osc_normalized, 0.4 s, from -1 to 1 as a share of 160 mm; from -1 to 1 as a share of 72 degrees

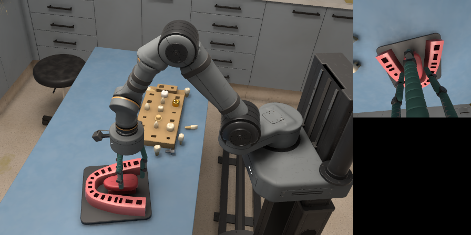R 513 -8 932, 1 1 -100, -51 86 0, 75. Base. Camera 505 818 1869, -13 -76 -64, -99 12 5

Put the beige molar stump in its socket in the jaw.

[-0.162, -0.435, 0.271, -0.004, 0.004, -0.012, 0.53, 0.000, 0.000, 0.000]
